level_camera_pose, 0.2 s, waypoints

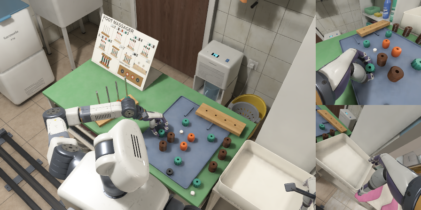R 485 914 371, 0 100 0, 48 0 88, 96, tips 15 -12 123, 21 106 124, 4 106 125, -13 107 122, -28 104 102. L 20 1157 811, 31 87 -38, -77 0 -64, 29, tips 15 -24 124, 24 -68 125, 6 -68 125, -10 -40 63, -21 -40 57. Base. Camera 1186, 0 76 65, 100 0 0
R621729343500600500548500588096t500500500i500500500m500500500r500500500l500500500 L505789453531587462423500436029t500500500i500500500m500500500r500500500l500500500 B500500500

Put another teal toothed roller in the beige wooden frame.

L502777454532587462423500436014t501486497i499508498m500507498r500500496l500500497
